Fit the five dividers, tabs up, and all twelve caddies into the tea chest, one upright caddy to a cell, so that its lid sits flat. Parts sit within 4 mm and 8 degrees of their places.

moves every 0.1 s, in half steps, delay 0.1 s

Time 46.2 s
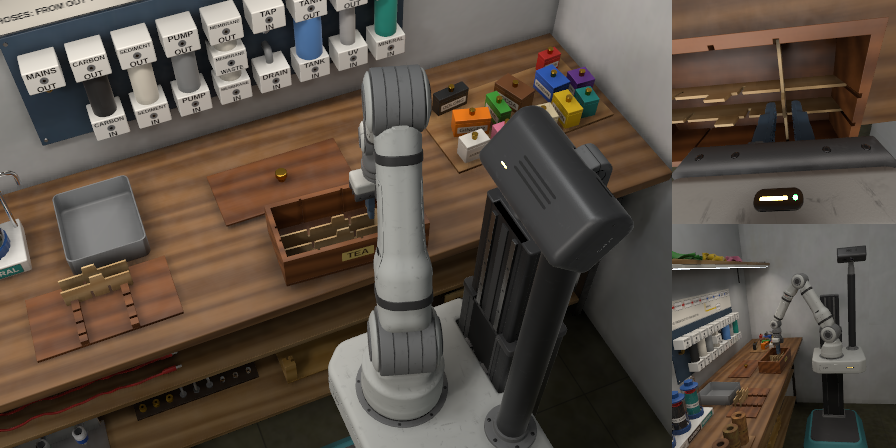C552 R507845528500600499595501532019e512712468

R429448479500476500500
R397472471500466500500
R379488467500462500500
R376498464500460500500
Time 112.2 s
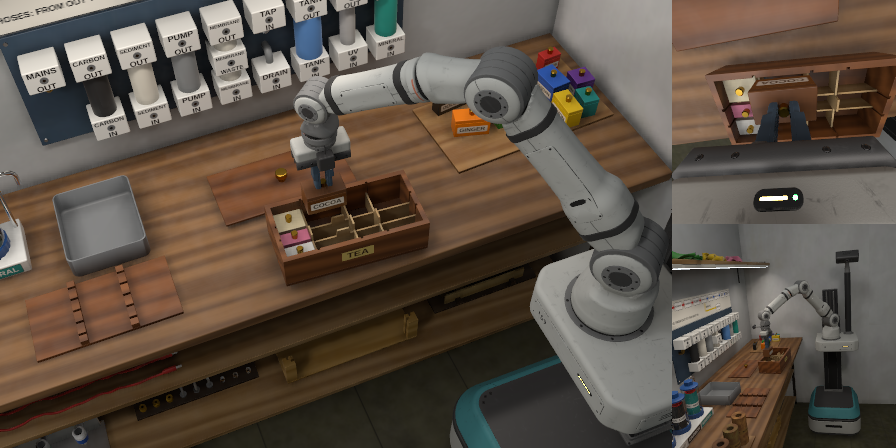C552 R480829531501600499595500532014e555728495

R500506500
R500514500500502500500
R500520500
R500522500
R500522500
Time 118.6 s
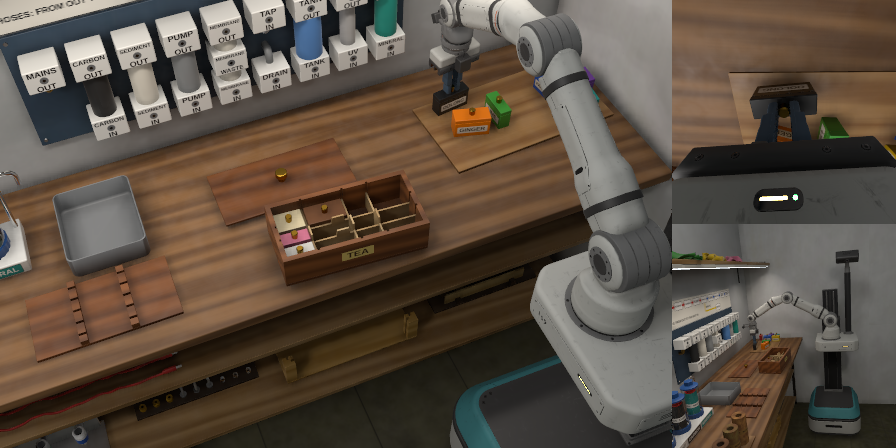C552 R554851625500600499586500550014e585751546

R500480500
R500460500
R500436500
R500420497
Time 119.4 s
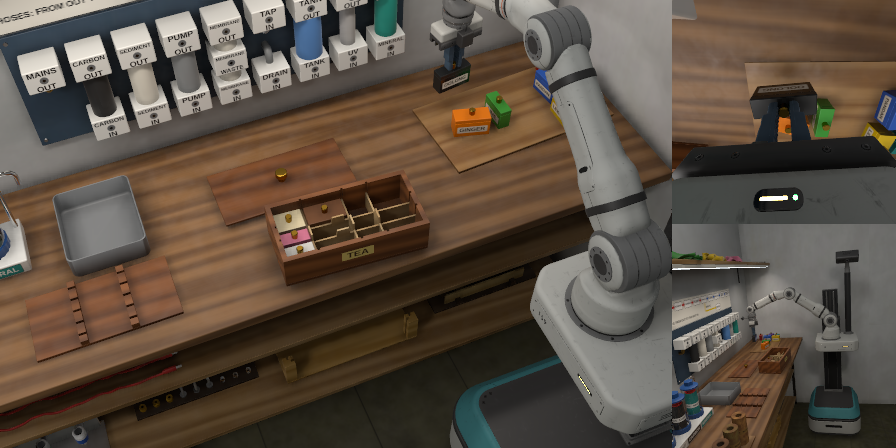C552 R552827622500600500587500550014e586739538

R438472406500506500500
R431490398500506500500
R430498394498506499500
R430500394498506499500
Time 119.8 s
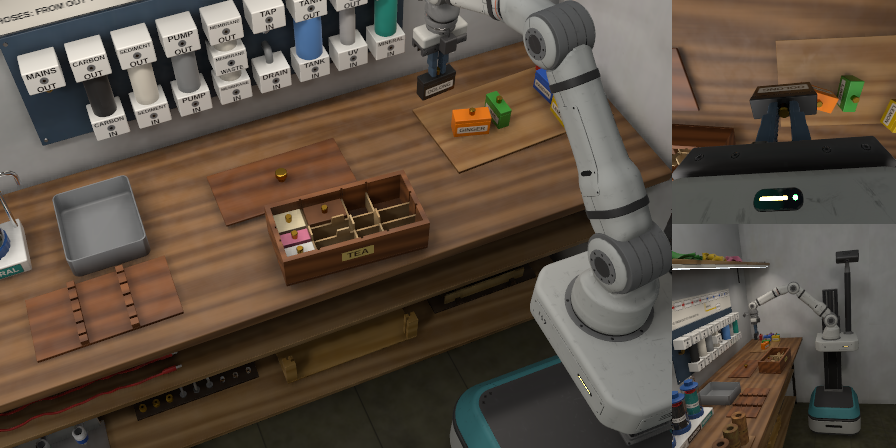C552 R539822602500600500588500547014e581728524

R430500394500506500500
R431500395499506502500
R430498394499506502500
R430500394499506502500
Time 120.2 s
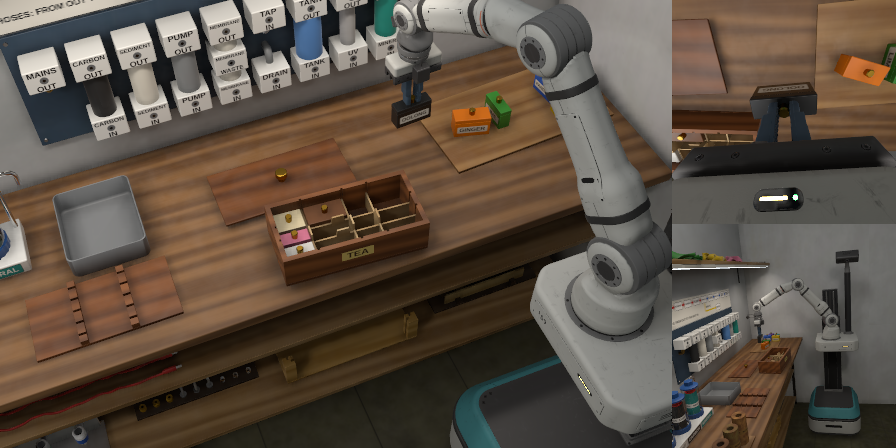C552 R524822580500600500591500543014e577723513

R430500394500506500500
R431498395500506500500
R431498395499506502500
R430500394499506502500
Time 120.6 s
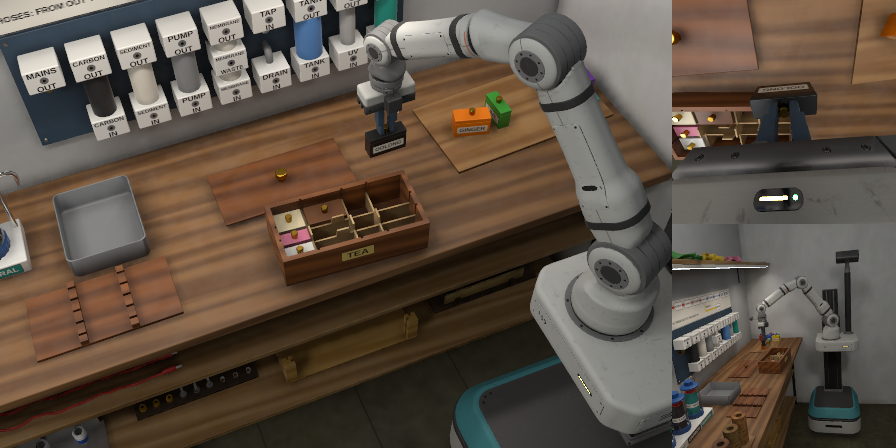C552 R509822558501600500592499538014e572720502

R430500394498506499500
R430500397498506499500
R433500399499504502500
R438504406499504502500
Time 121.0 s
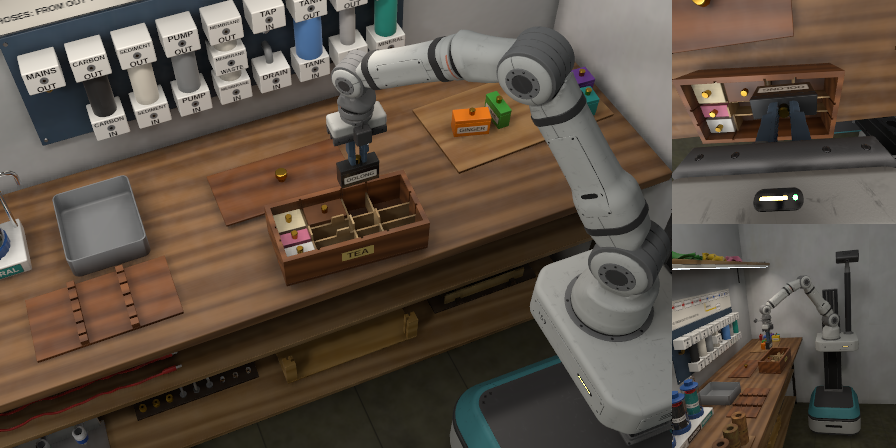C552 R494822536501600500594499534014e565720494

R447510419499504502500
R459520440500504500500
R477522468
R493524489
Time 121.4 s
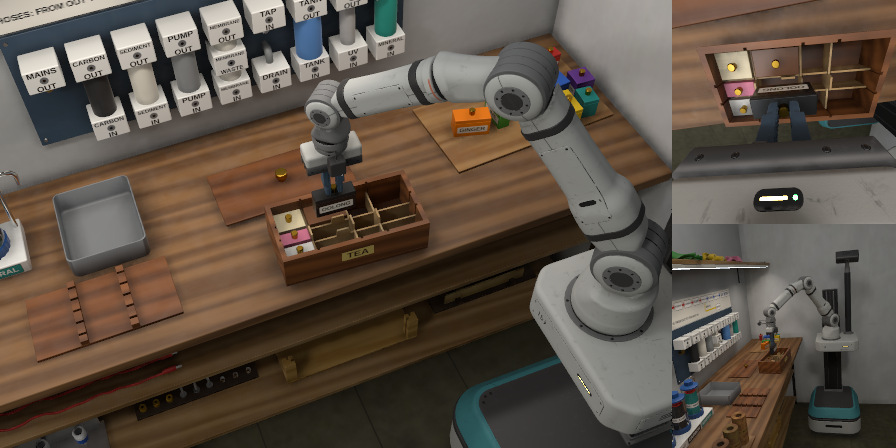C552 R483825520501600500595499532014e560723489

R500520500
R500514500
R500506500
hold
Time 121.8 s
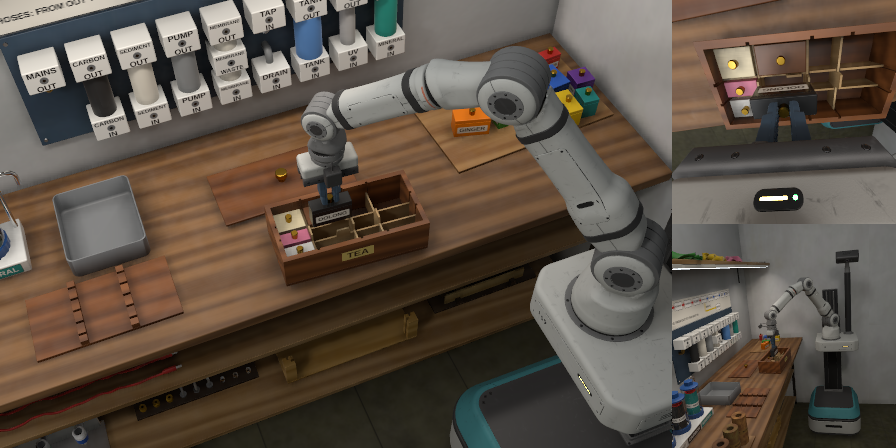C552 R483829520501600500595499532014e558724489

hold
hold
R499504502
R499510502500502500500
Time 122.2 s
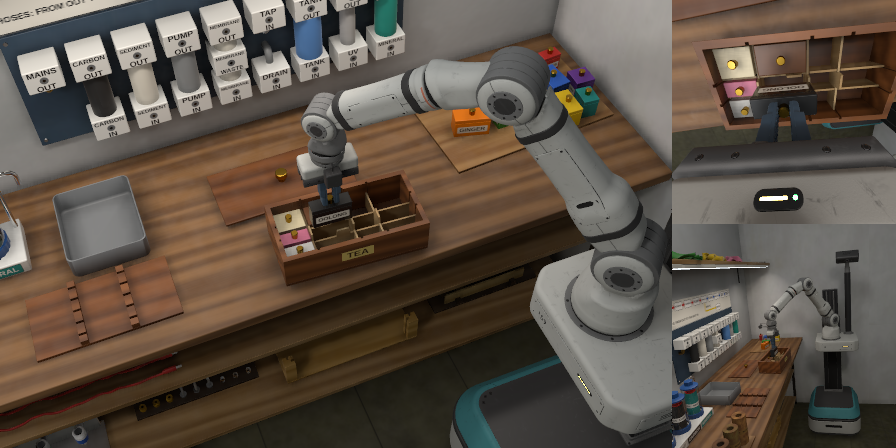C552 R483829520501600500595499532014e558724489

R499516502
R500520500
R500520500
R500520500
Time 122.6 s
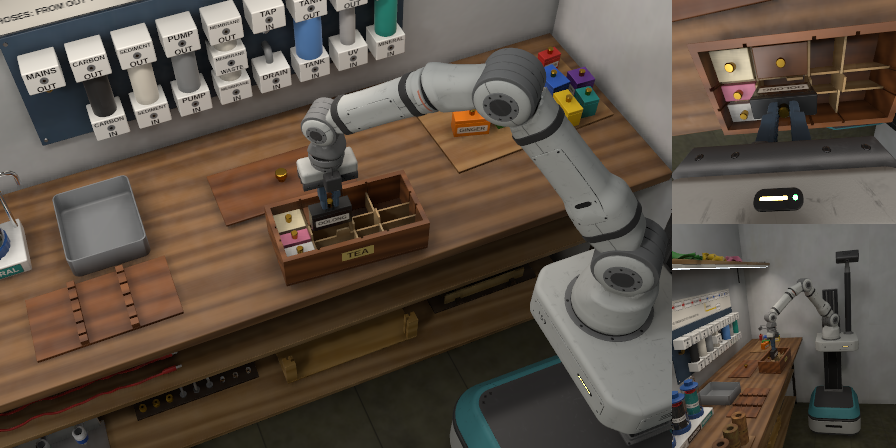C552 R483833520501600500595499531014e557725490

R500522500
R500522500
R500522500
R501520498
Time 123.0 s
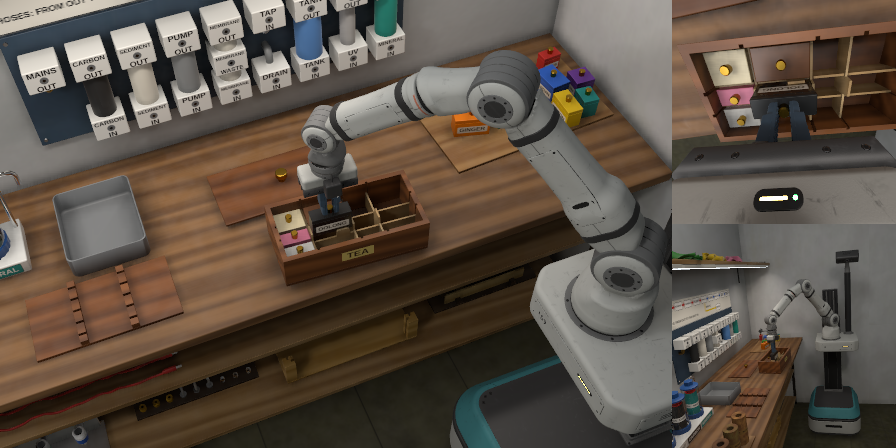C552 R483838520501600500595499531014e555727491

R500522500
R500524500
R500528500
R500530500
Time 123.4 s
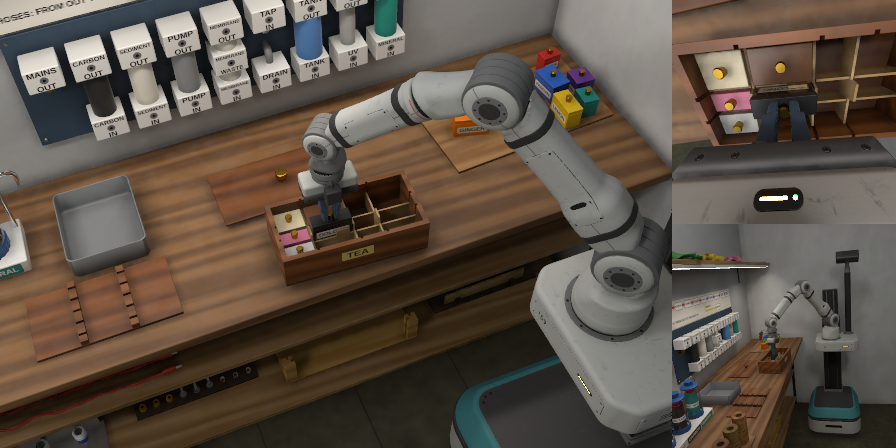C552 R483843520501600500595499531014e553729492

R500530500
R500530500
R500524500
R500516500
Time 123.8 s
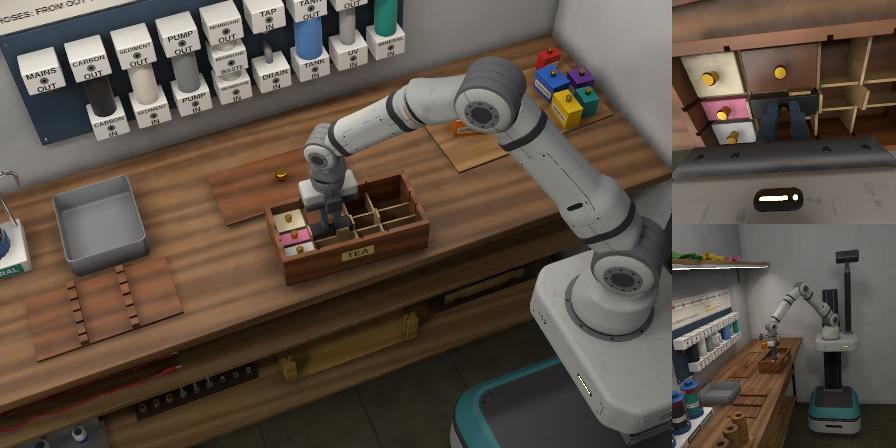C552 R483849520501600500595499531014e550732493

hold
hold
R500502500500500500511
hold
hold
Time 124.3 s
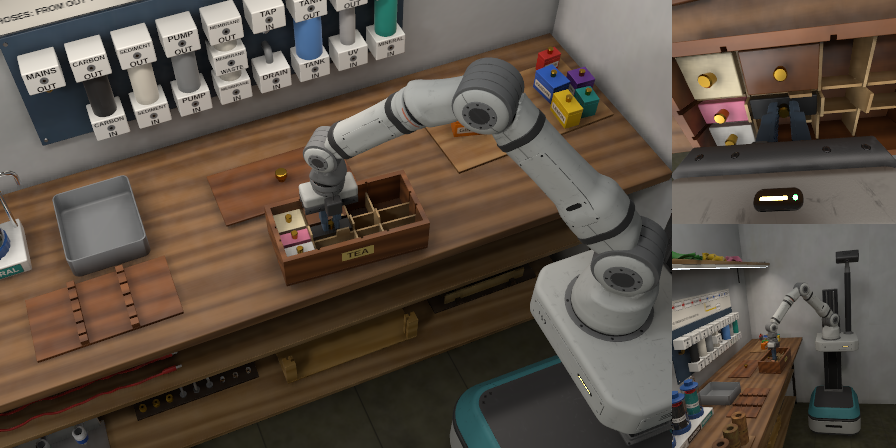C552 R483850520501600500595499531015e550732493

hold
R500494500
R500472500
R505448504
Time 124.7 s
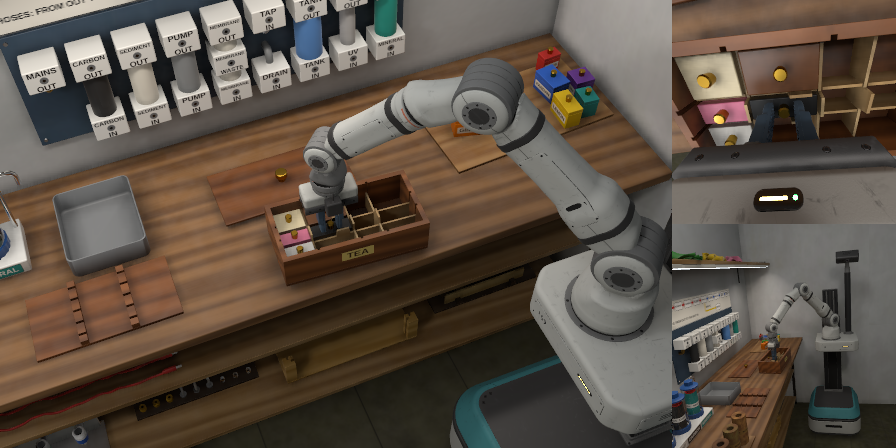C552 R483849520501600500595499531025e551731493

R523434516500506500500
R544436534500514500500
R570456556502520501500
R591478571503526500500
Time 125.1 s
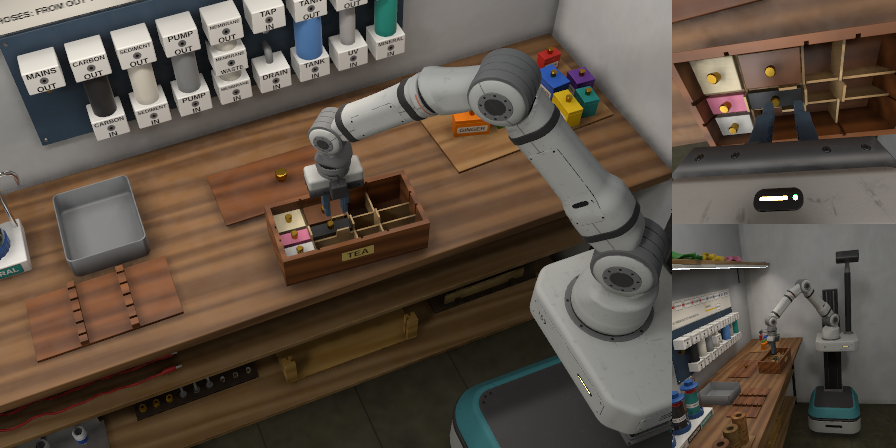C552 R489837525500600500597500525025e560723493

R602494580503530500500
R605500583501532498500
R607502584501530498500
R607502584503530500500
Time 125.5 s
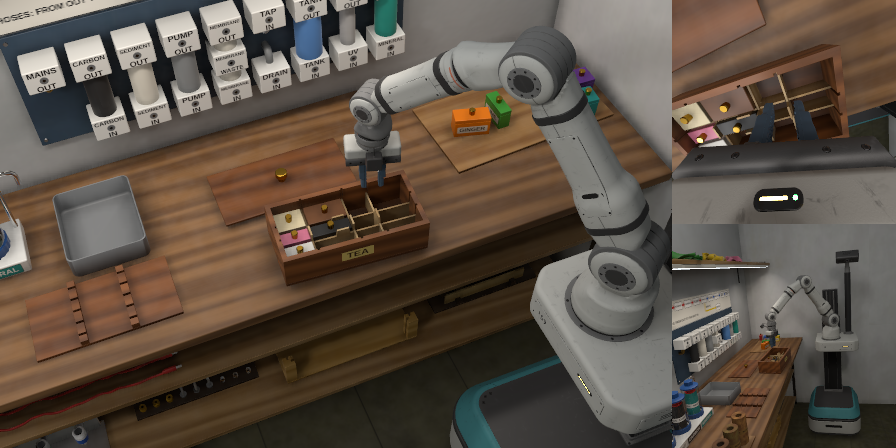C552 R511835542500600501600500503025e572718499

R605500583503530500500
R605500583504532498500
R605500583504532498500
R605500583503532500500
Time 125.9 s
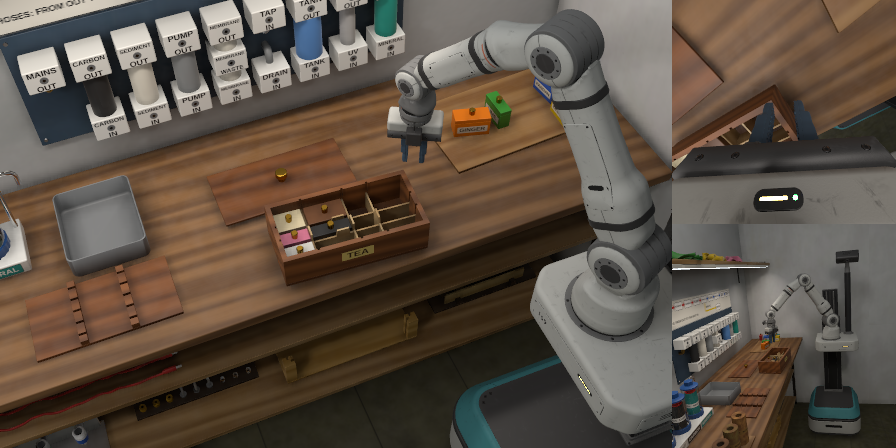C552 R533836559501600503598500481025e582716505

R607500584501530498500
R607502584503530497500
R605502583503530497500
R604500585503532497500
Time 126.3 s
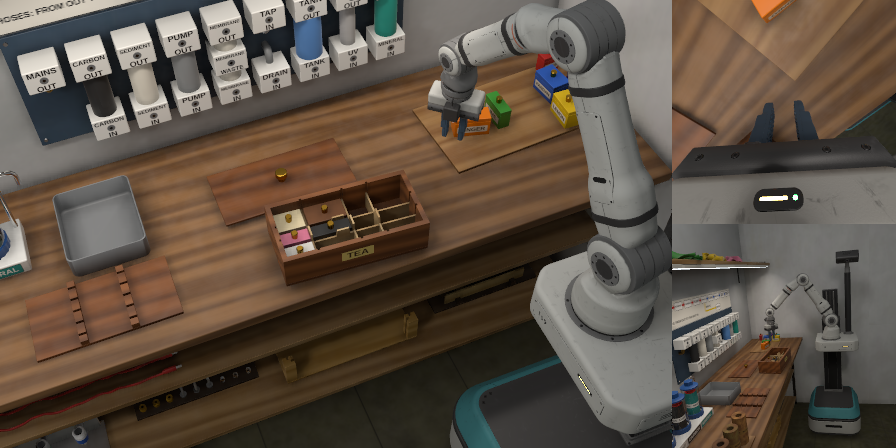C552 R556836576502600504591500459025e591717513

R604500585503532497500
R604500585504530498500
R605500583503530500500
R607500584501532498500
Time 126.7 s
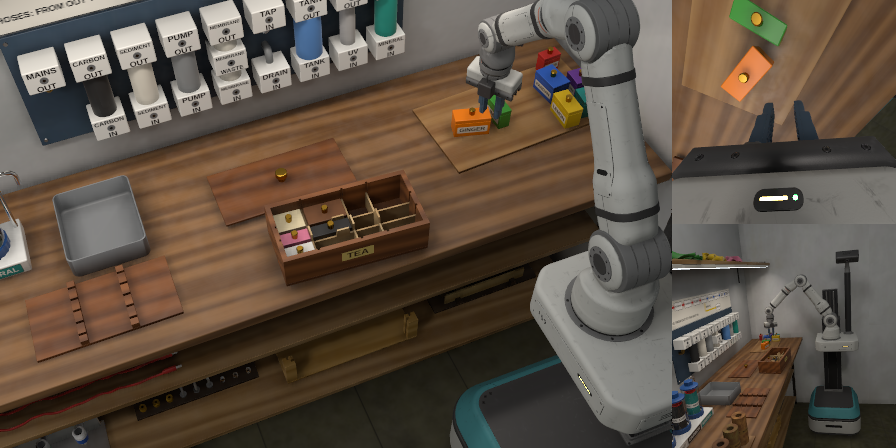C552 R578836593504600504580500440025e600720522

R607500584503532497500
R605500583503530497500
R605500583503530497500
R605500583503530497500
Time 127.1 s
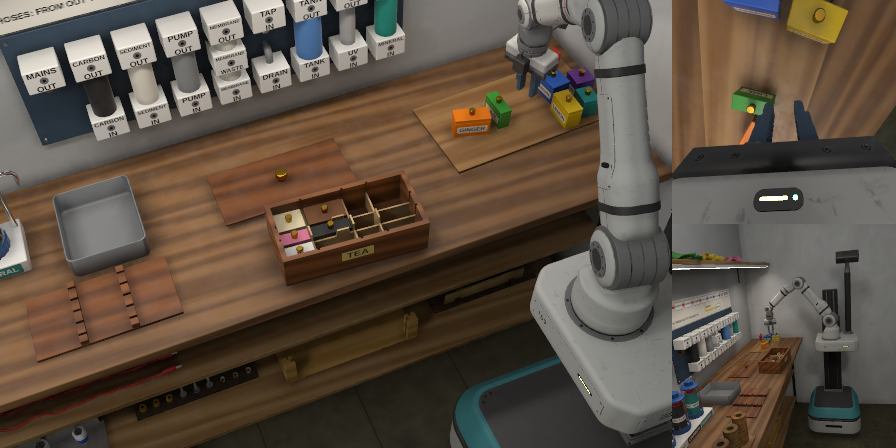C552 R600836611506600504564499423025e609727532

R605500583503530497500
R604500582503530497500
R598504577501530498500
R585508566501526498500
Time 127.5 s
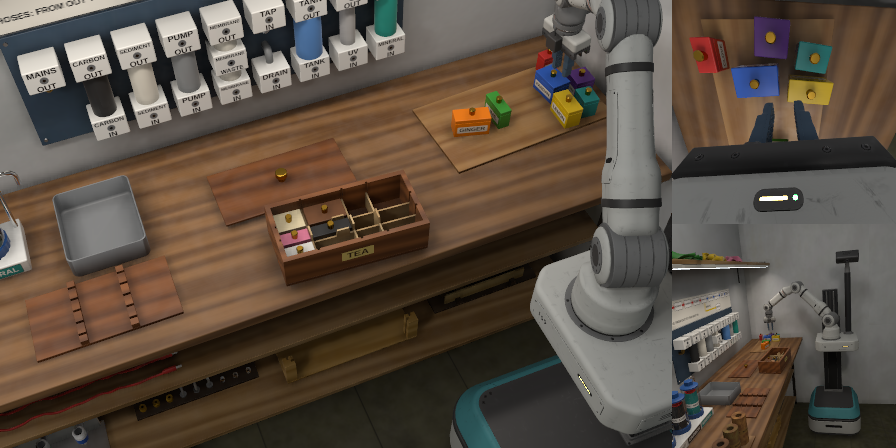C552 R623836628508600503546499411025e618738543

R561518546501518498500
R534526528501510498500
R514526512
R503520503
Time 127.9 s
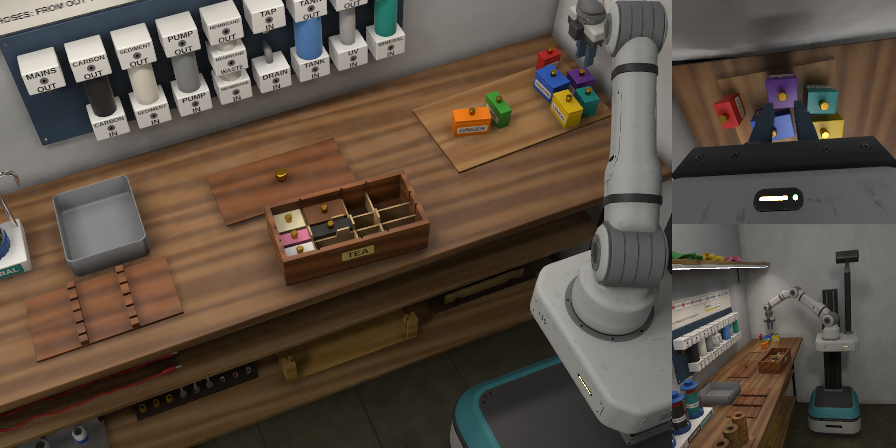C552 R634840636509600502535499406025e623746549

R498510499
hold
hold
hold
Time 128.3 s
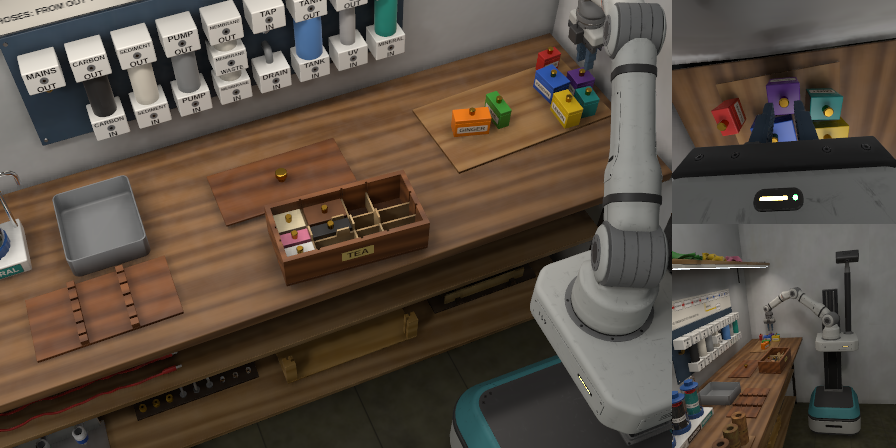C552 R634843636509600503535499406025e623746549

R500516500
R500534500
R500540500
R499532502
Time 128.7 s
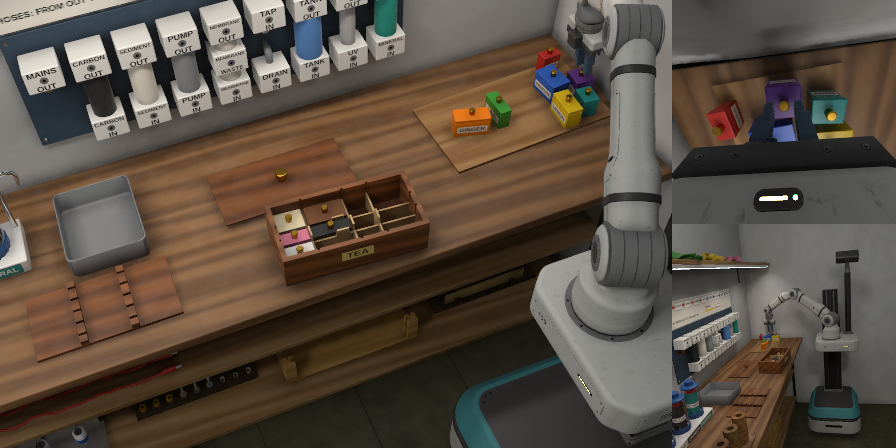C552 R634848636509600503535499406025e623749551

R500518500
R500506500500500500482
hold
hold
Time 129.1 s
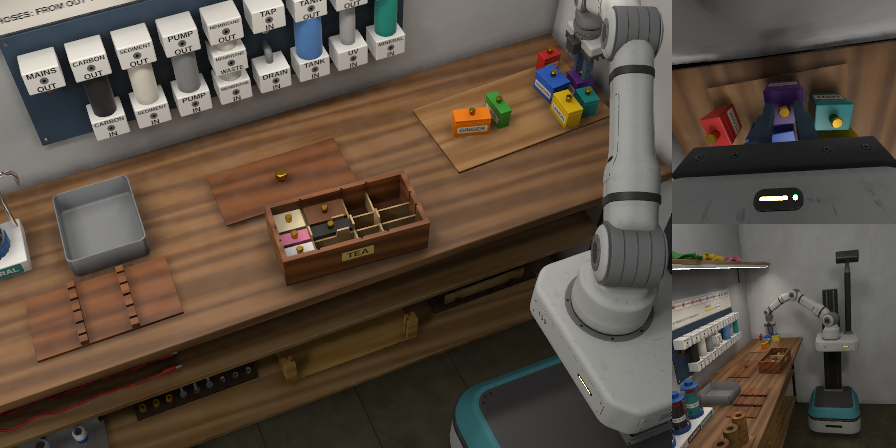C552 R634850636509600503535499406019e623750551

hold
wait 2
R500498500
R500480500
R500458500
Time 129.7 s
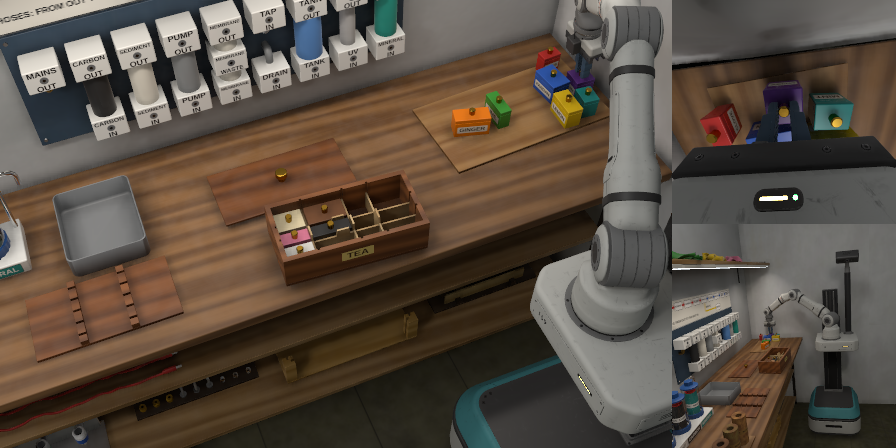C552 R634850636509600503535499406014e623749551

R498434499
R497418497
R491408492500498500500
R480406483500492500500
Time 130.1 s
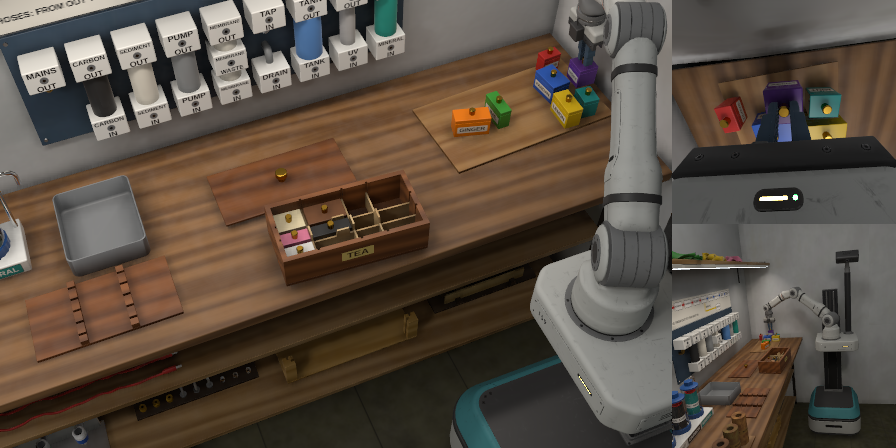C552 R634836636509600503535500406014e622742546

R451424465500484500500
R424448444500476500500
R407474430498470499500
R401490425498468499500
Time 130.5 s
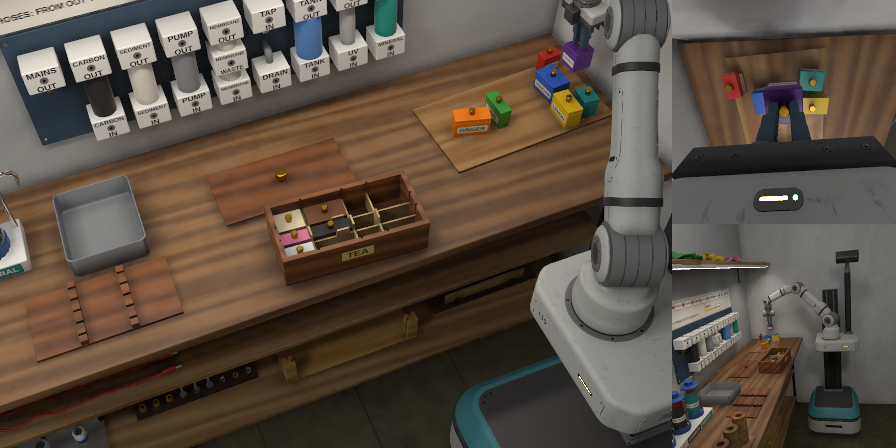C552 R622822628509600505548500412014e616730535

R398500425499468502500
R397500424499466502500
R397500424500466500500
R397500424500468500500
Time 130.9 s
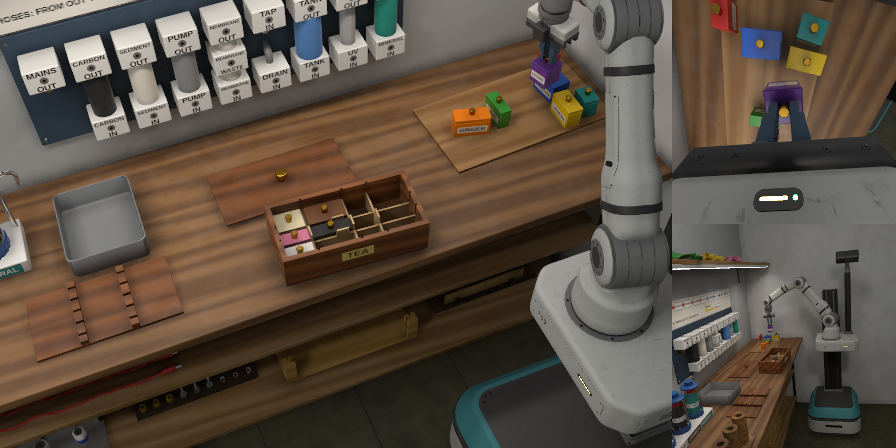C552 R601821612508600506567499426014e607720524

R397500424499468502500
R397500424499466502500
R397500424499466502500
R397500424500466500500
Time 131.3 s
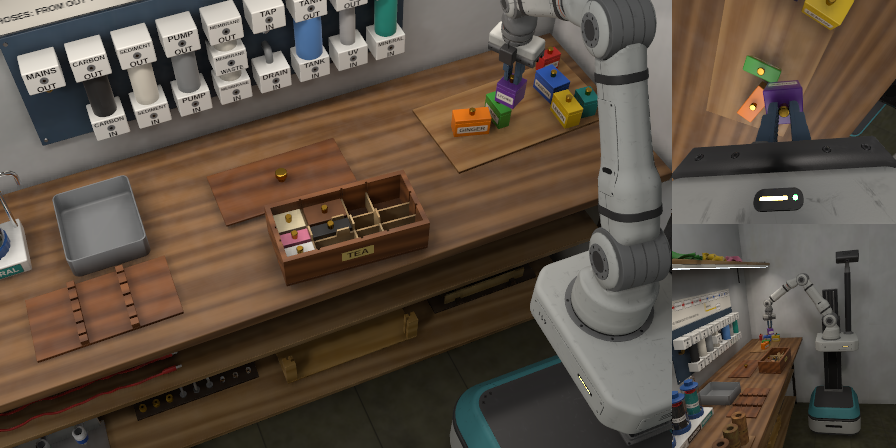C552 R579821596506599508583500445014e600715513

R397498424500466500500
R397498424499468502500
R397498424499468502500
R397500424499466502500
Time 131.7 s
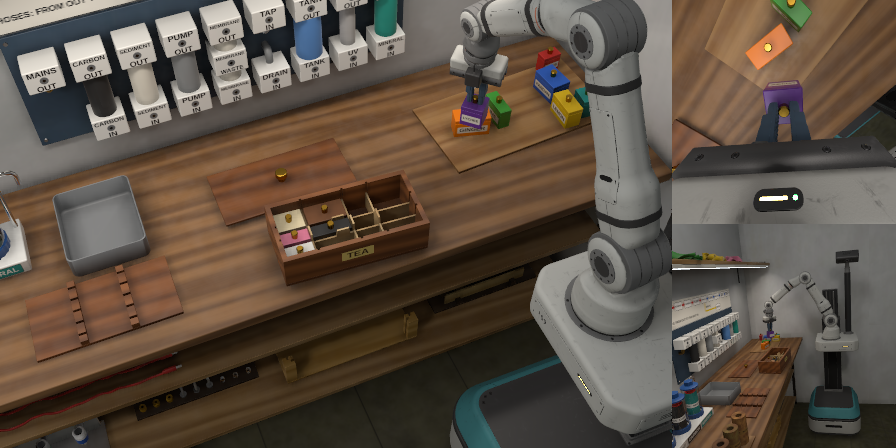C552 R557821580504600509594500466014e593713505

R395500425500466500500
R397500424500466500500
R397500424499468502500
R397500424499468502500
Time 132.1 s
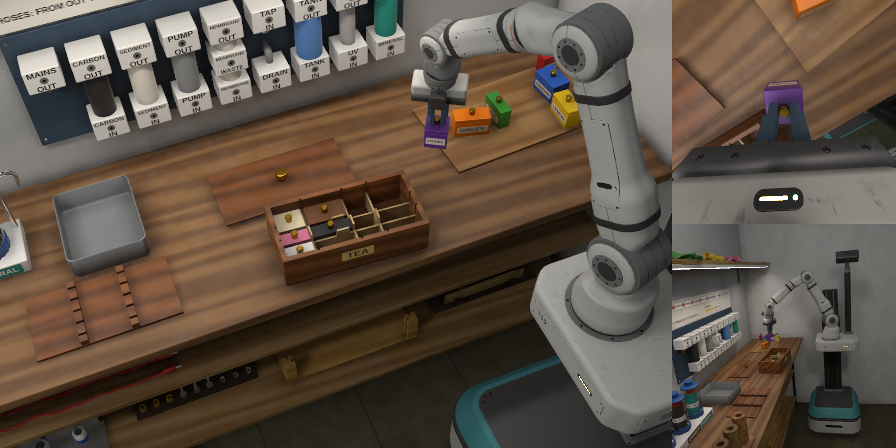C552 R535821565502599510600499490014e585712499

R397500424499466502500
R397498424499466502500
R400500426499468502500
R406502432500470500500
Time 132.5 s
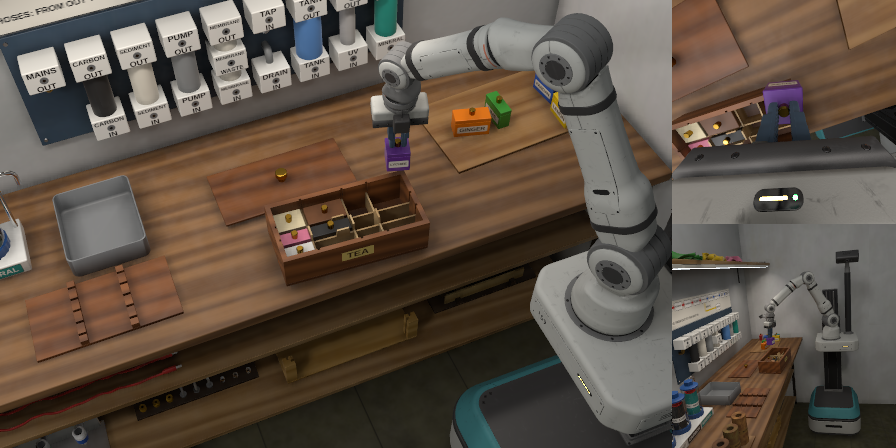C552 R513821549499600510599500514014e577714494

R421510442500474500500
R438518456499480502500
R465524476499490502500
R488526493
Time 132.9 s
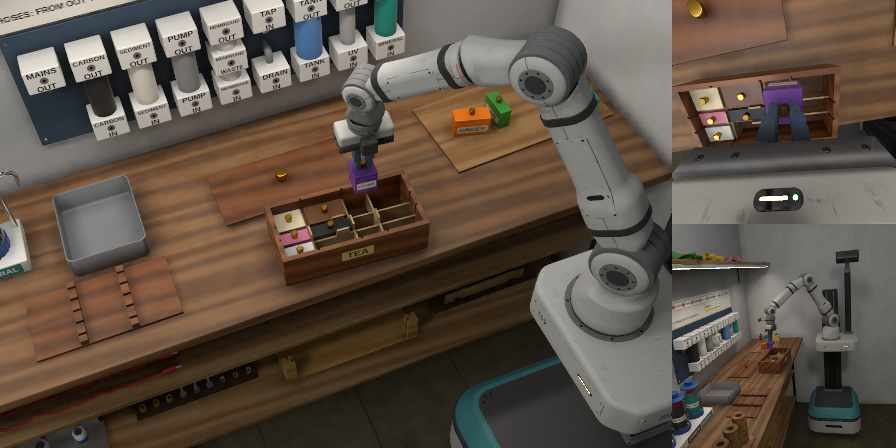C552 R498824538497600509595500531014e569718492

R500520500
R502514501
R502508501
hold
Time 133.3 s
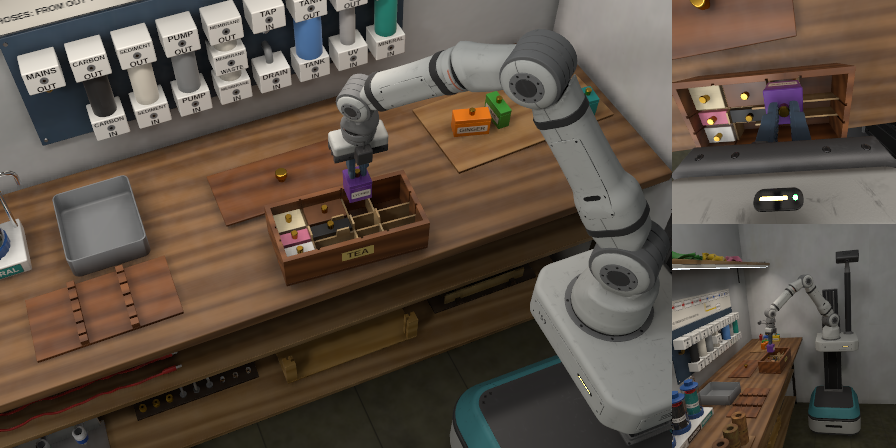C552 R497828537497600509595500531014e568719493

hold
hold
R498504499500498500500
R498512499
R500520500
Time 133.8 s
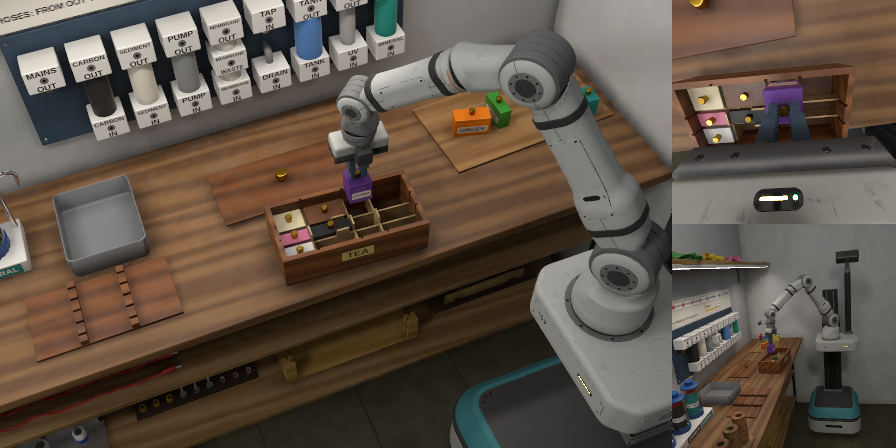C552 R497829537497600509595500532014e567719494

R500522500
R501524498
R500524500
R500524500
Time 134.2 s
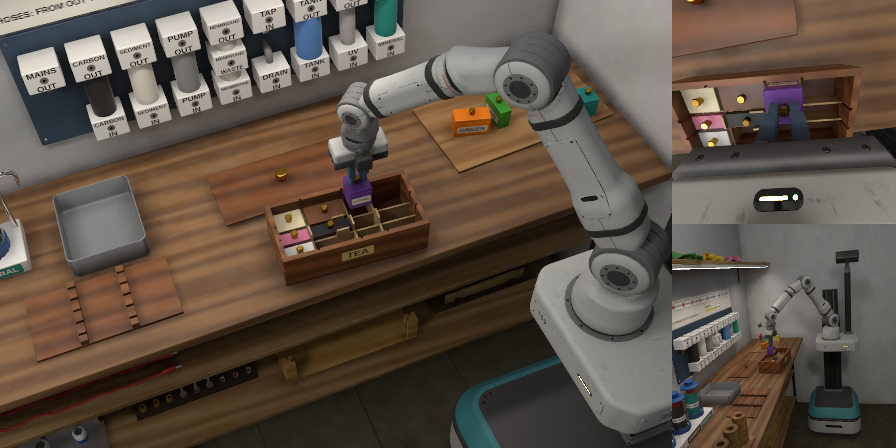C552 R497834537497600509595500532014e565721495

R500524500
R500524500
R500526500
R500528500
